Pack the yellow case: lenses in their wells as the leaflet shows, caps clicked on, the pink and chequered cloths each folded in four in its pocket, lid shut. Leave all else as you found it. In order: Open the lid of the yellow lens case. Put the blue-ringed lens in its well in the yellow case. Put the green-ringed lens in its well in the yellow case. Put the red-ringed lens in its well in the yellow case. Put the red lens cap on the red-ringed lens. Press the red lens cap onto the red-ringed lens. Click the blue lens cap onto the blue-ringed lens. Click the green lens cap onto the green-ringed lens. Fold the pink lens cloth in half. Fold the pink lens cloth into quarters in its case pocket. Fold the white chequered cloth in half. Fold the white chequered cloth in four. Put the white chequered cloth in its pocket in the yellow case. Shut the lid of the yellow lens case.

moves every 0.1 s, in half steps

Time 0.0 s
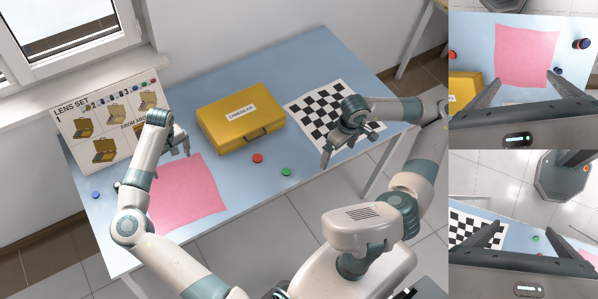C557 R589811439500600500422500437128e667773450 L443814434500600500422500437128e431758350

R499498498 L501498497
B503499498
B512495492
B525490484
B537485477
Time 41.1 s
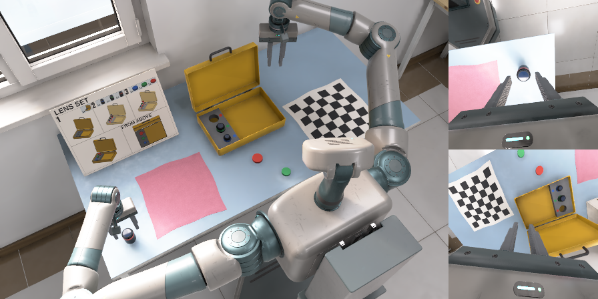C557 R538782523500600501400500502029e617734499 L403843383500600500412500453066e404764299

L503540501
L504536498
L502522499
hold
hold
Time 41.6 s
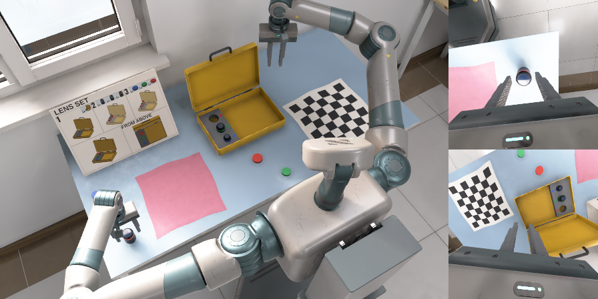C557 R538782523500600501400500502029e617734499 L403849383500600500412500453066e403765300

hold
L504496498501500502462
hold
hold
L502498499
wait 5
L499498498
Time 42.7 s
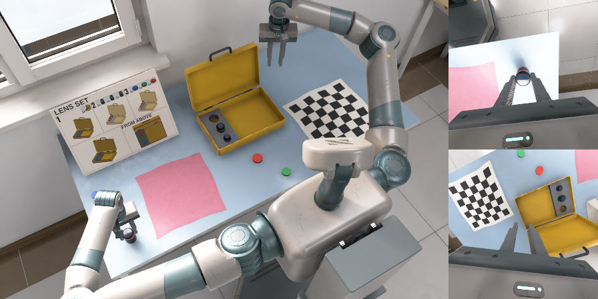C557 R538782523500600501400500502029e617734499 L403849383500600500412500453041e403765299

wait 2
L502498499
hold
L503496501
L503480501
L504460505
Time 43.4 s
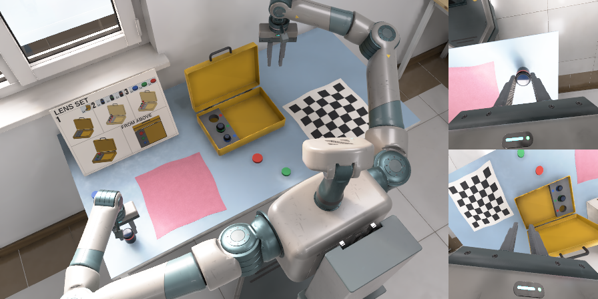C557 R537782523500600501400500502029e617734499 L403848383500600500412500453041e403765299

L511432515
L521414528
L534408553
L547416573e472500582
L556440593e470504611
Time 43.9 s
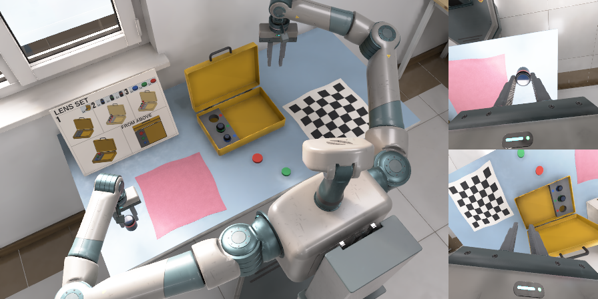C557 R538782523500600501400500502029e617734499 L408831393500600500412500453041e400765311

L562462606e472508626
L567482613e477510637
L569492614e484510638
L572496615
L572498615
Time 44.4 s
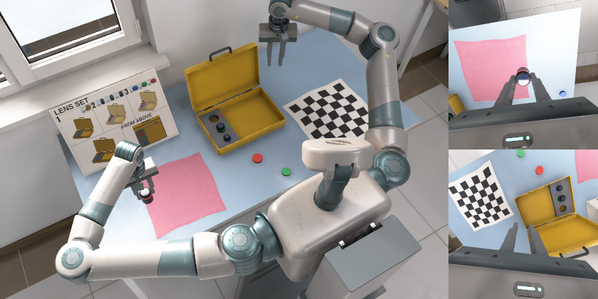C557 R537782523500600501400500502029e617734499 L421828415500600500412499453041e396766334

L570498616
L569498614
L569496614
L569496614e530502633
L567496615e539502634
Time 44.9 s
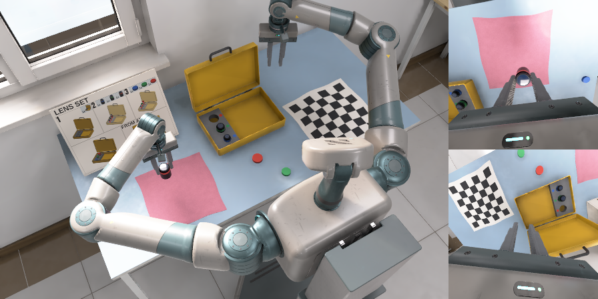C557 R538782523500600501400500502029e617734499 L435828440500600499412500453041e400768364

L567498615e543500629
Re494500501 L569498614e550502624
L569498614e558502623
L567494615e565500620
L567498613e569500614
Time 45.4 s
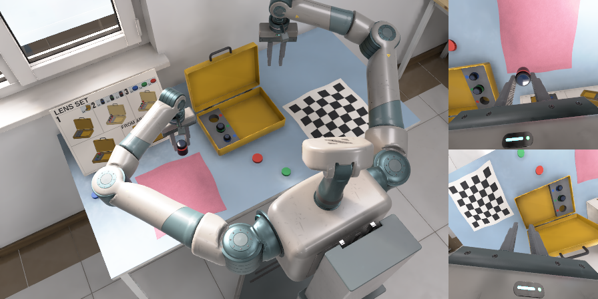C557 R538781523500600501400500502029e617733499 L450828466500600499412499453041e411768391

L567498613e577500612
L567498613e581496606
L567496615
L567498613
L567498615
